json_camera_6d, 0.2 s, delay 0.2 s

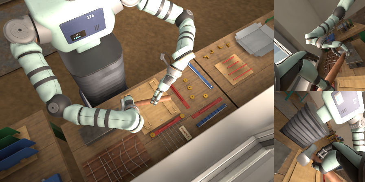R -32 67 884, 12 24 96, -22 -94 26, 12, tips 15 26 104, 19 50 105, 5 51 105. L 90 15 814, -25 55 80, 42 -68 60, 81, tips 13 10 103, 18 -89 104, 3 -90 105. Base. Camera 1001, 0 -43 -90
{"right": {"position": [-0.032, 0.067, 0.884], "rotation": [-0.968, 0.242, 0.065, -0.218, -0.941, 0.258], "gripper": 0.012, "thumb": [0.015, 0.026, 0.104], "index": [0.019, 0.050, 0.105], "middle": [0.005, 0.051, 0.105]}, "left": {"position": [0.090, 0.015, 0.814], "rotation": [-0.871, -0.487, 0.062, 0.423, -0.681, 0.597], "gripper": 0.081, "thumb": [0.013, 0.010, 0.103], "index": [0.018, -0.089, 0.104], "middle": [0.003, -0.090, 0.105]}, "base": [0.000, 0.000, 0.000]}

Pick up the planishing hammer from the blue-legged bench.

{"right": {"position": [-0.032, 0.067, 0.883], "rotation": [-0.968, 0.242, 0.065, -0.218, -0.941, 0.259], "gripper": 0.000, "thumb": [0.019, 0.054, 0.091], "index": [0.017, 0.030, 0.096], "middle": [0.004, 0.041, 0.100]}, "left": {"position": [0.062, 0.028, 0.819], "rotation": [-0.845, -0.476, 0.244, 0.527, -0.663, 0.532], "gripper": 0.081, "thumb": [0.013, 0.010, 0.103], "index": [0.018, -0.089, 0.104], "middle": [0.003, -0.089, 0.105]}, "base": [0.000, 0.000, 0.000]}
